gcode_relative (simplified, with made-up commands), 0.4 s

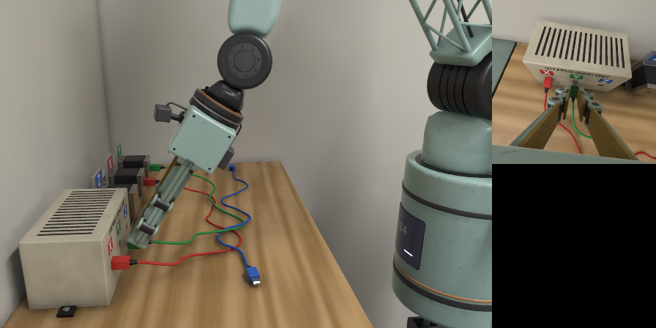R 710 175 74, 53 0 -85, 0 -100 0, 17. Base. Camera 598 881 413, -9 -95 -30, -100 9 0

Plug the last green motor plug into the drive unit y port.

G91 G1 X16.1 Y-0.2 Z0.5 A0.0 B0.0 C0.0 S0.0
